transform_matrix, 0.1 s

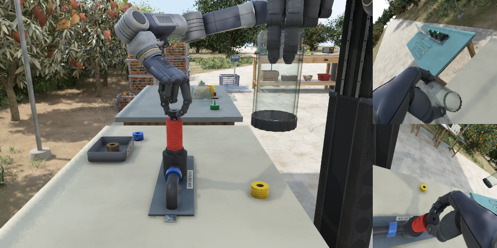R 513 4 198, 0 -1 -100, -64 77 0, 22, tips 14 27 124, 24 64 125, 6 66 125, -10 43 56, -22 42 51. L 480 380 357, 0 0 -100, -55 -84 0, 50, tips 15 -13 124, 24 -78 126, 6 -77 126, -10 -43 56, -22 -41 51. Base. Camera 717 707 369, -31 -91 -27, -95 32 -1
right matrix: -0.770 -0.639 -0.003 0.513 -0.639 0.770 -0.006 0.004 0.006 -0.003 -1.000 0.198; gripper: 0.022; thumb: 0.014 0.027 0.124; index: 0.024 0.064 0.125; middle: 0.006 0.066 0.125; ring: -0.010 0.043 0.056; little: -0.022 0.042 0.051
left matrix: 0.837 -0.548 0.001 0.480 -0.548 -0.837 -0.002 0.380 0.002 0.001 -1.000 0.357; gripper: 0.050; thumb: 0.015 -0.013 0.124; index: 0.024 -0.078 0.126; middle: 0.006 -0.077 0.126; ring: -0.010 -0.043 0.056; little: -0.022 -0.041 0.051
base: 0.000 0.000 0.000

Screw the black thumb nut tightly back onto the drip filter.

right matrix: -0.964 -0.264 -0.002 0.513 -0.264 0.964 -0.008 0.005 0.004 -0.007 -1.000 0.196; gripper: 0.007; thumb: 0.016 0.048 0.118; index: 0.023 0.053 0.122; middle: 0.006 0.054 0.121; ring: -0.010 0.043 0.055; little: -0.021 0.042 0.051
left matrix: 0.837 -0.548 0.001 0.481 -0.548 -0.837 -0.002 0.380 0.002 0.001 -1.000 0.357; gripper: 0.035; thumb: 0.021 -0.064 0.105; index: 0.021 -0.050 0.118; middle: 0.006 -0.052 0.116; little: -0.021 -0.041 0.051
